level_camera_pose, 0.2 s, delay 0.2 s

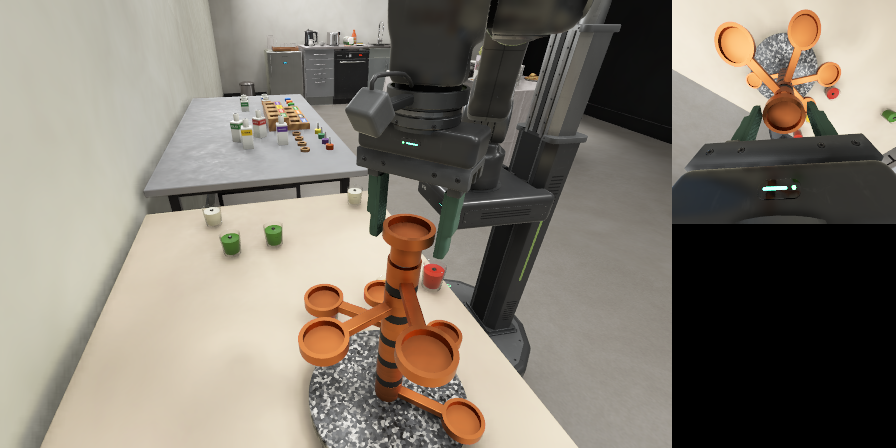R 80 198 311, 0 100 0, -82 0 57, 65. Camera 502, 0 51 86, 100 0 0
R520550328500600500418500557065

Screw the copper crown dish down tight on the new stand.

R520549328500600500418500557041
